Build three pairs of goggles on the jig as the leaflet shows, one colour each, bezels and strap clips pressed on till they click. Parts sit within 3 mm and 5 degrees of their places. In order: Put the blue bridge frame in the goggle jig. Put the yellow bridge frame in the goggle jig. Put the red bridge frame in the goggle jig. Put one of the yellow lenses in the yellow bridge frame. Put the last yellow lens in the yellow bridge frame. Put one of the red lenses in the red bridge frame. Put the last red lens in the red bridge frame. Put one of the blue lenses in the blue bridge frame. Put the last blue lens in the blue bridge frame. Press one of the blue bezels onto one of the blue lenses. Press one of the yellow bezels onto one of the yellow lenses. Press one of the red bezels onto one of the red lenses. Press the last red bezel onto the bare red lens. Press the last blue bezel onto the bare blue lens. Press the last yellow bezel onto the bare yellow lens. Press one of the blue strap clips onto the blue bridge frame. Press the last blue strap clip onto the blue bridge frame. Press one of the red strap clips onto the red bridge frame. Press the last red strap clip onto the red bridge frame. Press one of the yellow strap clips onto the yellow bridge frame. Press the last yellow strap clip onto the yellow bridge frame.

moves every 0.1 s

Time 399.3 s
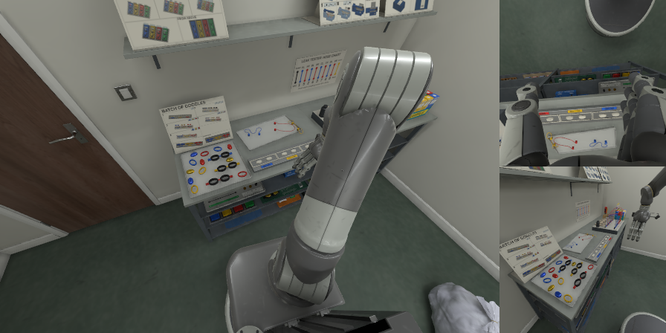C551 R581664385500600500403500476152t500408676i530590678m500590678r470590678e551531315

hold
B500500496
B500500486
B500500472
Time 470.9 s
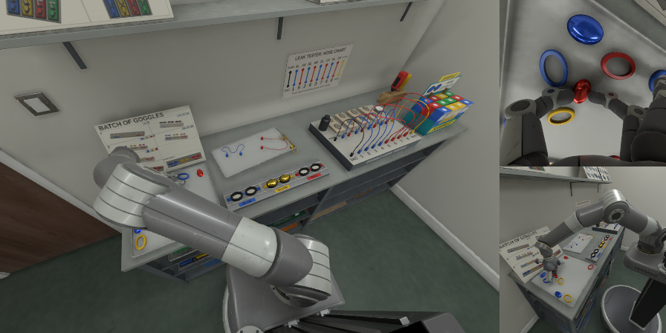C551 R394686356505600505569493572021t500474658i530620660m500519660r470622660e452569291

Rt500505498i500492506m500492496r500492506
R501497500i500492506m500491496r500495504
R501493500i500492505r500498502
R500489500t500506498i500492505m500491496r500499500
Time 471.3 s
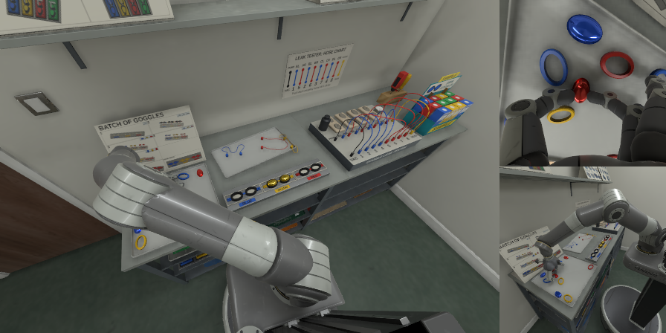C551 R394684356505600505569493572019t500475658i530611667m500517660r470610669e452568291

R500487500i500492505r500498501
R500486500i500492505r500497502
R500487500i500492504r500494504
R500492500i500491504r500495503
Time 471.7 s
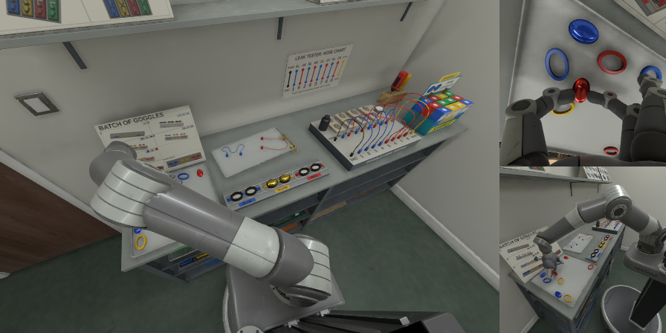C551 R394679356505600505569493572019t500475658i530601673m500517660r470607671e454565290

R500497500r500498501
Ri500496502r500499500
Rr500498501
R502499500
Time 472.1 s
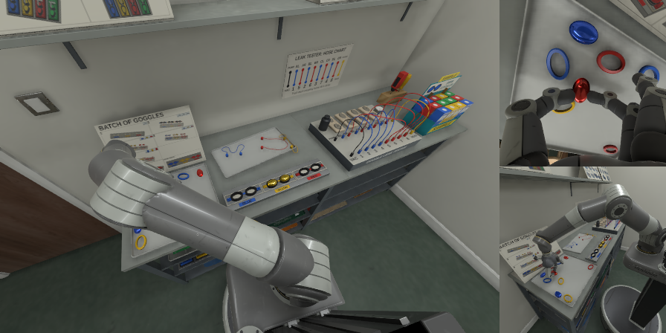C551 R394678356505600505569493572019t500475658i530595676m500517660r470603673e454565290

R509491501500498500500r500496502
R518482503500496500500
R534483507500493500500
R546490509500491500500r500498501
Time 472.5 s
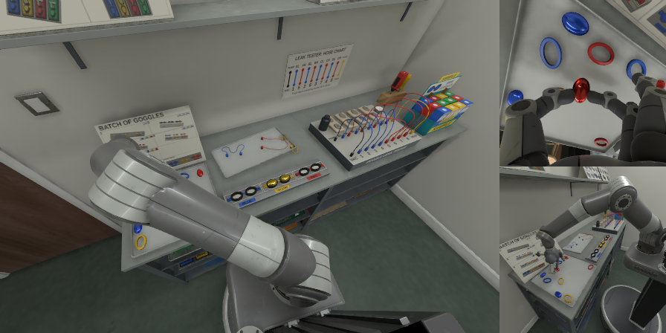C551 R403672358504600506564493576019t500475658i530595676m500517660r470599675e460557290

R551494509499490500500
R551496509499490500500
R552499510500490499500
R552500510500490499500
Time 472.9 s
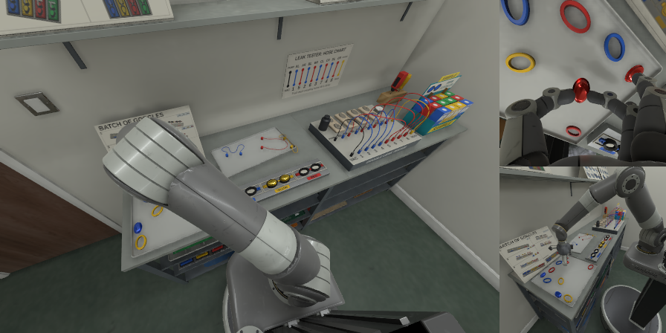C551 R426671362503600506551494586019t500475658i530595676m500517660r470598675e471545293

R551499509500490499500e523482505
R552499510500490499500e522484505
R552500510500490499500
R552500510500490499500
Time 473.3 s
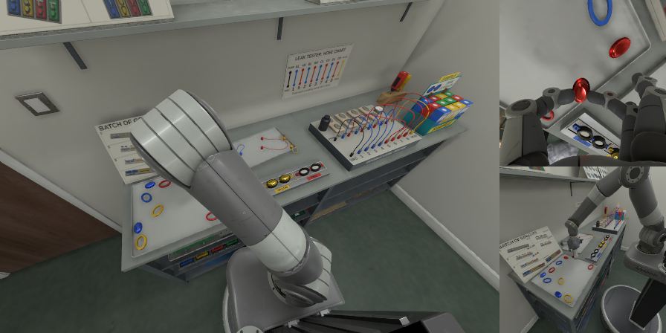C551 R449671366502600507537493593019t500475658i530595676m500517660r470598675e483537296

R552500510500490500500
R551500509500491500500
R551500509500491499500
R552499510500490499500
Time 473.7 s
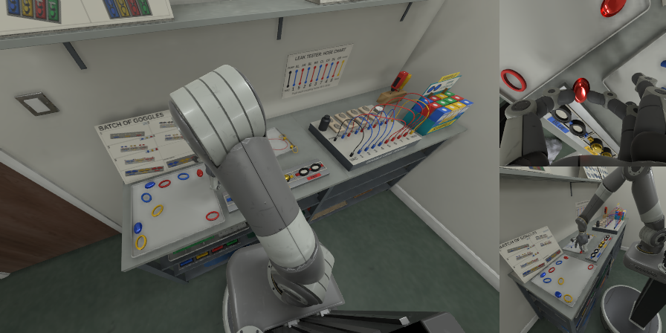C551 R472671371501600507522493597019t500475658i530595676m500517660r470598675e495532300

R552499510499490499500
R552500510499490499500
R551500510500490500500
R552500509500490500500
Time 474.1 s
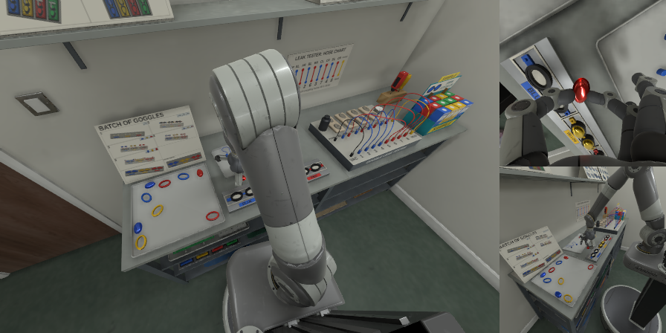C551 R495671375500600506506494600019t500475658i530595676m500517660r470598675e506529305

R552500509500490499500
R551500510500491499500
R551500510500491500500
R552500510500490500500
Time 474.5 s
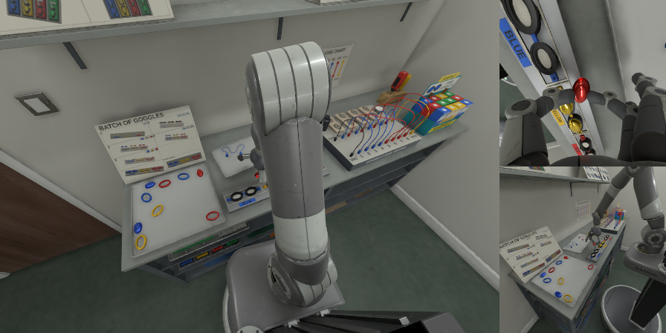C551 R518671380499600506490494599019t500475658i530595676m500517660r470598675e517528310

R553500510500490499500
R552500510500490499500
R551500510500490500500e519504512
R552500510501490500500e519505513
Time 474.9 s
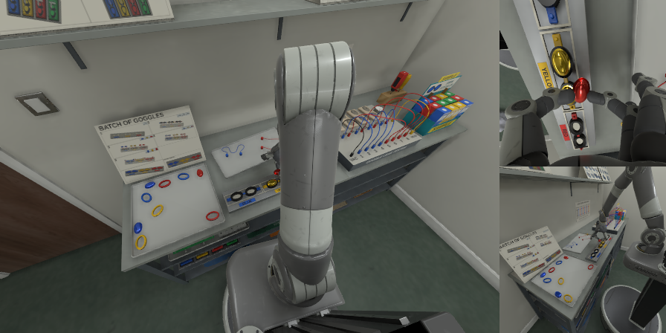C551 R542671384498600506474494596019t500475658i530595676m500517660r470598675e526529315

R551501509501490499500
R551502509500490499500t500506497m500493498r500499500
R548504509500490500500
R542506508500490500500
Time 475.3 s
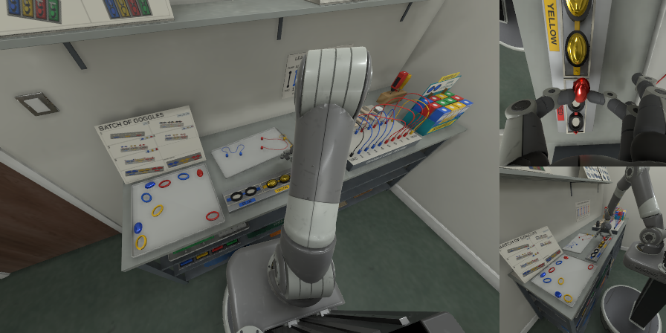C551 R564672389497600506459493591019t500476658i530595676m500518661r470597675e537533321

R529509505500493499500m500492496r500497501
R516510503501495499500
R506507501
R502502500
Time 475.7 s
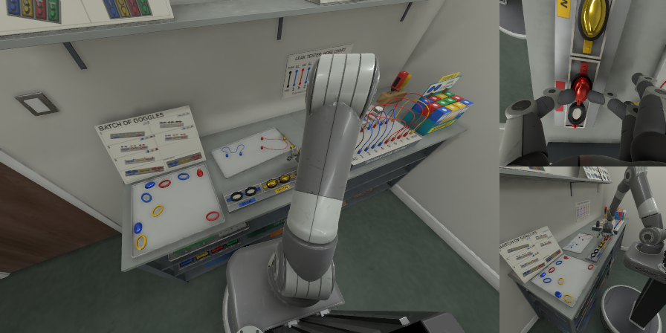C551 R573676390497600506451493587018t500476658i530595676m500518661r470595676e542536326

R500500500500500500500
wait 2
R500500500
R501501500
R501503500
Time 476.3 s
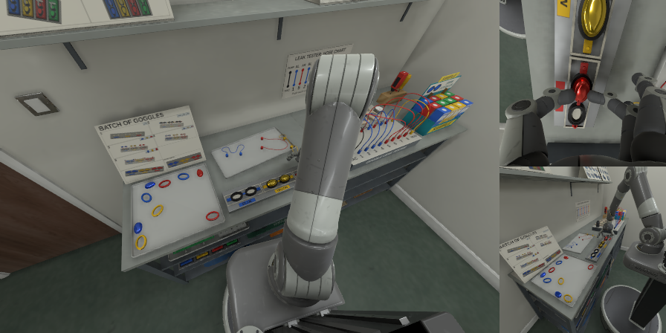C551 R573676390497600506451493587018t500476658i530595676m500518661r470595676e542536326

R501504500
R500503500
R500502501
hold
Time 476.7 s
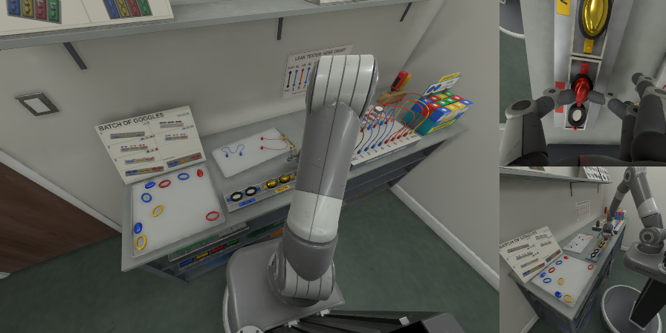C551 R573677391497600506451493587019t500476658i530595676m500518661r470595676e543537327

R500501500
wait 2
Rt500502499m500495498
Rt500500499m500499500
R500500500t500498500m500502500
Rt500497500m500503500
Rt500495500m500505500
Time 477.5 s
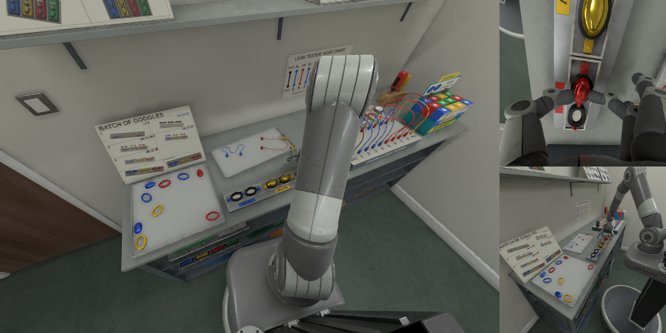C551 R573677390497600506451493587021t500475657i530595676m500519661r470595676e543537327

Rt500493500i500514493m500510499r500514492
Rt500495500i500517491r500517491
Ri500517490m500506499r500517490
Ri500516489r500515490
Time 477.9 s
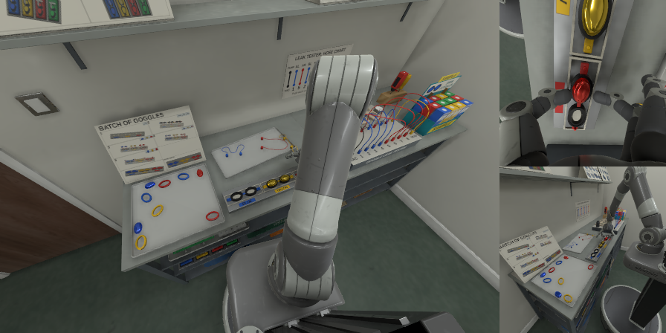C551 R573677391497600506451493587036t500469657i530610668m500528660r470610668e543537327

Rt500500501i500513490r500513490
Ri500510492r500510492
Rr500506495
hold
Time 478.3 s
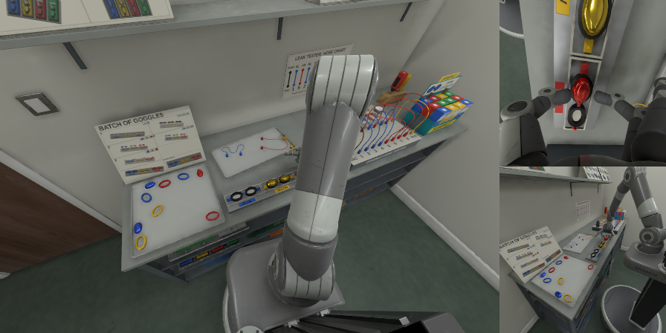C551 R573677391497600506451493587037t500469658i530623658m500529660r470623658e543537327

Ri500502499r500502498
R497494500
R491485500500501500500
R479483500500505500500
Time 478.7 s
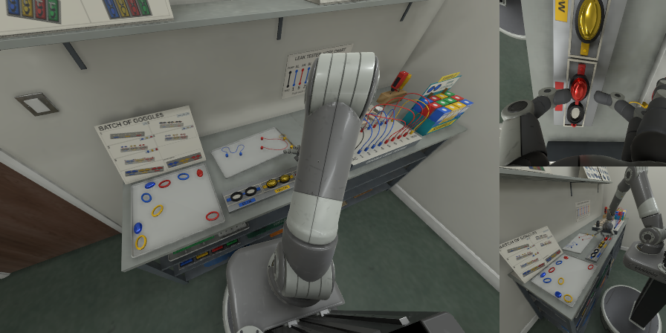C551 R570673391497600506453493588036t500469658i530625657m500529660r470624657e541535325

R463490500500511500500
R453496501500514500500
R449498501500514501500
R450498500500514501500
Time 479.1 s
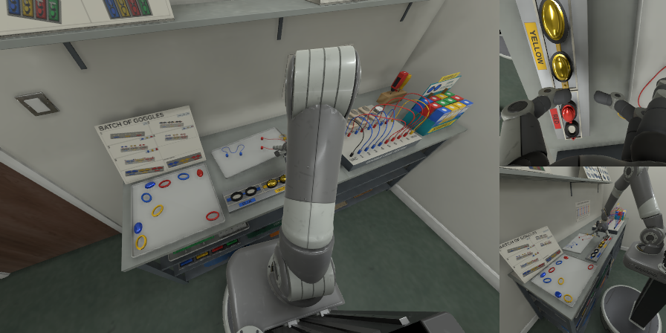C551 R550671391497600507473492596036t500469658i530625657m500529660r470624657e531532320

R450499500500515500500
R449500501501515500500
R450500501501514500500
R450500500500514500500e470502493
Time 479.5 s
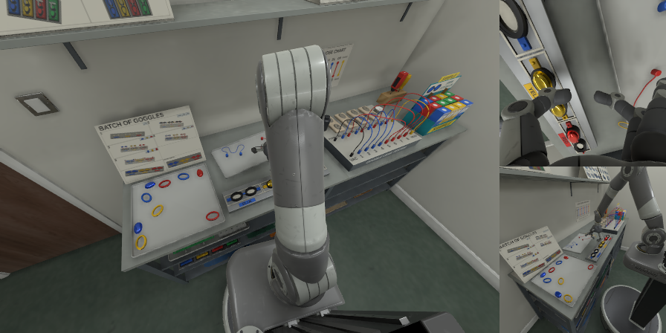C551 R527671391500600509496491600036t500469658i530625657m500529660r470624657e519531317

R450500500500515500500e469504493
R449500501501514500500e471504493
R450500501501514500500e471505493
R450500501500515501500e471507493
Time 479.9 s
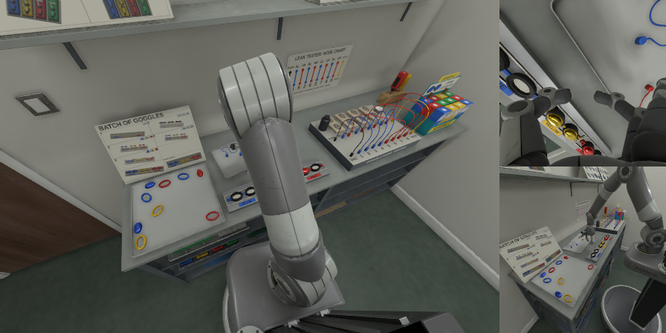C551 R505671391502600509519491598036t500469658i530625657m500529660r470624657e505533314

R450500500500515500500e471508493
R450500500501514500500e470509493
R450500501501514500500
R450500501501514500500
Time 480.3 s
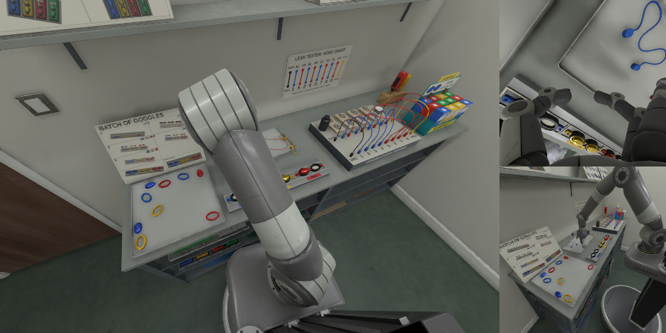C551 R482671391504599509541490591036t500469658i530625657m500529660r470624657e491538310

R450501501501514500500
R450501501501514500500
R450501500500514500500
R450502500500515500500
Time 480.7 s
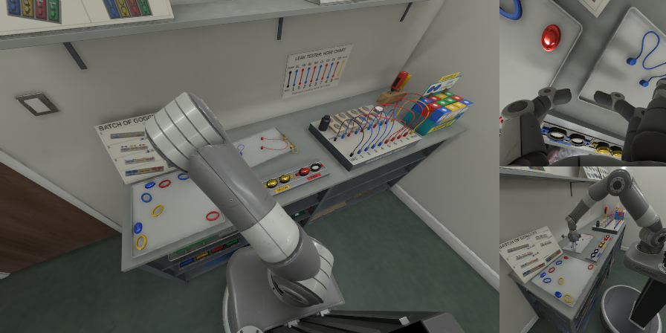C551 R460671391507599508560489579036t500469658i530625657m500529660r470624657e478545307

R450504501501515500500
R453507501501514500500
R459511501501514500500
R470514501501512500500
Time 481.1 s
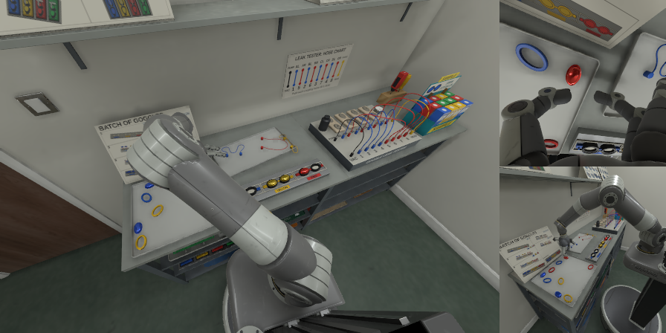C551 R440675391510599508577488563036t500469658i530625657m500529660r470624657e466557306

R483515500500509501500
R493511500500505501500
R499505501
R500501500
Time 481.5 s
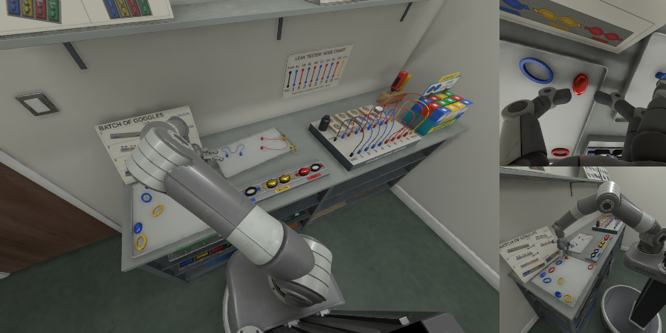C551 R437679392510599507581488558036t500469658i530625657m500529660r470624657e462562307

hold
hold
R500506500500502500500
R500513500500504500500
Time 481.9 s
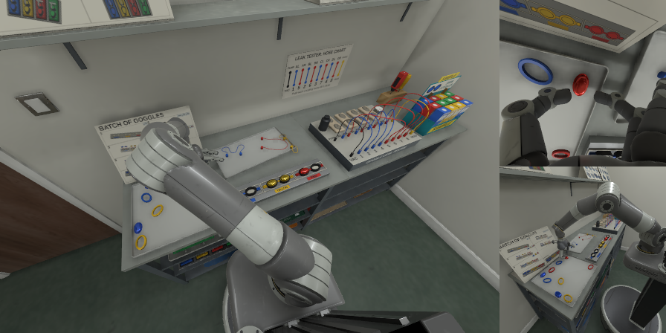C551 R437681392510599507582488556036t500469658i530625657m500529660r470624657e462563307

R500514500
R500511500
R500507500
R500505500
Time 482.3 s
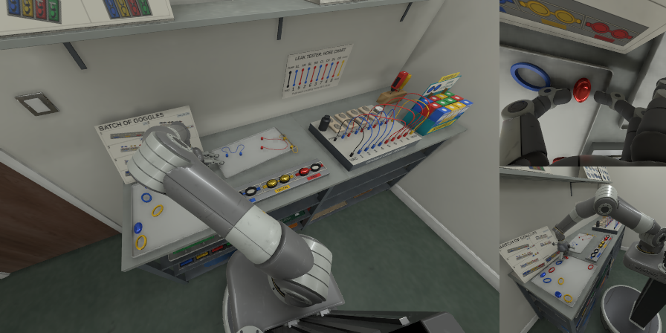C551 R437685391510599506583488555036t500469658i530625657m500529660r470624657e460565308

R500503500
R501502500
hold
hold
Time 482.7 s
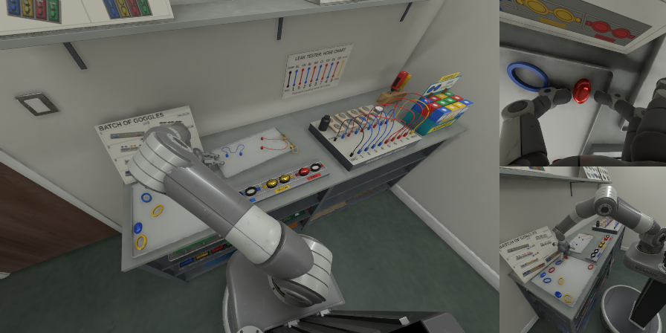C551 R437686392510599506583488555036t500469658i530625657m500529660r470624657e460566308

Rt500500499
hold
Rt500504500m500496500
Rt500505500m500495500
Rm500495500
Rt500503500m500495500
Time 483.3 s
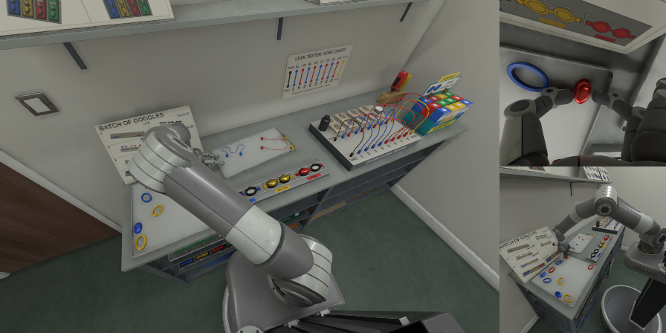C551 R437686392510599507583488555028t500473658i530625657m500525660r470624657e460566308

Rt500503500m500495500
Rm500495500
Rt500503500m500495500
Rt500504500m500495500
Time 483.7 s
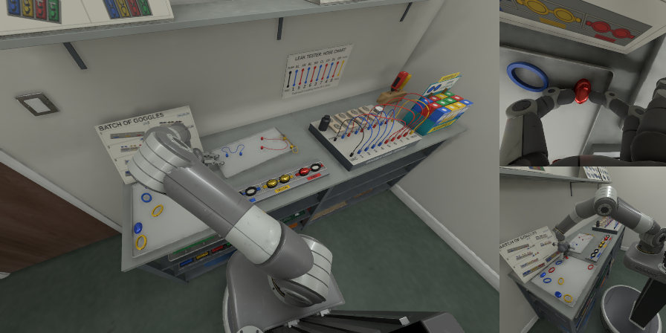C551 R437686392510599507583488555021t500475658i530625657m500520660r470624657e460566308

Rt500499500m500499500
Rt500501499i500498502m500496498r500499502
R500500500t500502498i500495505m500495497r500497503
R500497500t500504498i500493506m500494497r500494505
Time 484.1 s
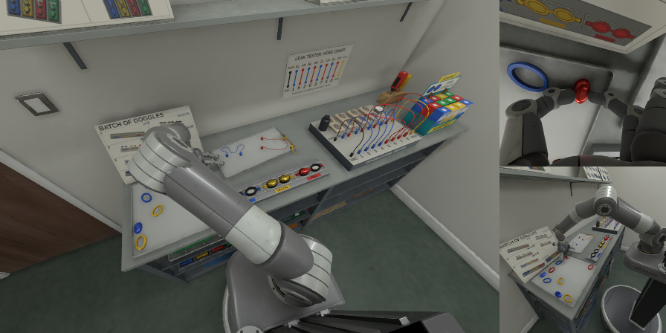C551 R437686391510599506583488555019t500476658i530622660m500518660r470623658e460566308

R500493500i500494505r500493506
R500490500i500494505m500494497r500492506
R500487500t500505498i500492506m500493497r500492506
R500486500m500492497r500492506
